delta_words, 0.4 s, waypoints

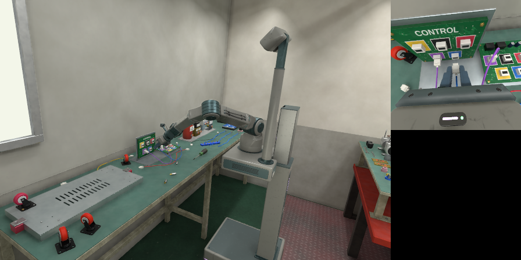R -239 572 1516, -61 71 36, 50 -1 87, 18. Base. Camera 658, 2 28 96, 100 -6 0

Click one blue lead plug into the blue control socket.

R left 11 down 21 away 6 tipaway 0 close 18 B500500500
